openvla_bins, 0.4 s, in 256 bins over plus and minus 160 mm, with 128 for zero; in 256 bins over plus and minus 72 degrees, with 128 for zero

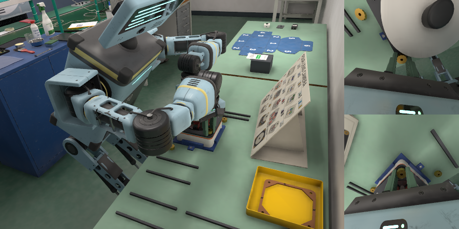R 140 61 1024, 7 83 55, -86 33 -39, 22. L 81 -26 1165, 7 83 55, -88 31 -36, 23. Base. Camera 700, -7 -83 -55

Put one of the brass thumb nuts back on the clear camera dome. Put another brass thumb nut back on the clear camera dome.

128 128 128 135 202 178 0 128 127 128 134 203 178 1 128 128 128
